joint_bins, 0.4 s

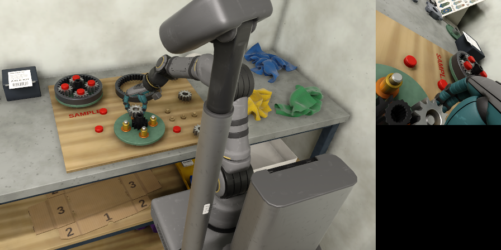R joints 0 10 10 107 36 40 -67, 480 149 68, 0 -1 -100, 61 80 -1, 35, tips 13 12 105, 20 60 105, 5 59 106. Torso joints 447. Base. Camera -464 419 814, 69 -35 -63, -38 -92 10

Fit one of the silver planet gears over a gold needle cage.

129 131 129 131 132 123 123 65 128 128 128 128 128 128 128 128 128 128 128 128 128
